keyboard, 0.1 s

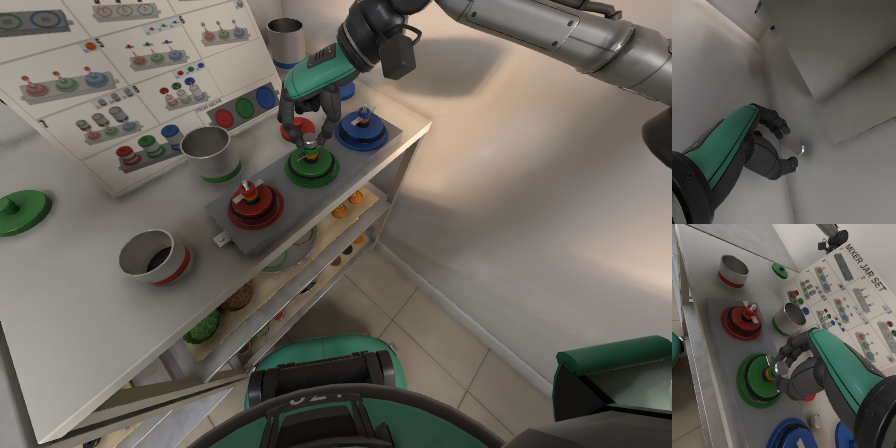R -35 260 316, -7 100 1, -100 -7 4, 18, tips 13 30 124, 25 63 125, 6 63 124, -10 41 59, -21 40 54. L -557 303 429, -16 98 14, -61 1 -79, 38, tips 15 -20 124, 23 -73 125, 6 -73 125, -10 -40 66, -22 -39 60. Base. Camera 352, 3 87 50, 100 -3 0

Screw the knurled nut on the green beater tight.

R> e9 x15
